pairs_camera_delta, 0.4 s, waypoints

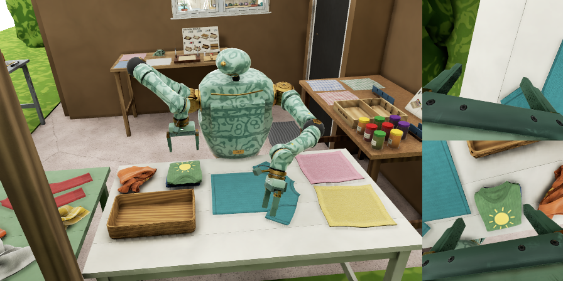R -122 34 1462, 5 87 48, -100 8 -3, 110. L 220 261 1233, -22 98 2, -7 -4 100, 110. Base. Camera 1736, -5 -88 -48

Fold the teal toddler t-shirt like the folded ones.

R: position x=+0 y=+0 z=+0 | L: position x=+38 y=-5 z=+33 rotation rx=+16.7 ry=+2.7 rz=-9.0 | base forward=+0 left=+0 turn_left=+0.0
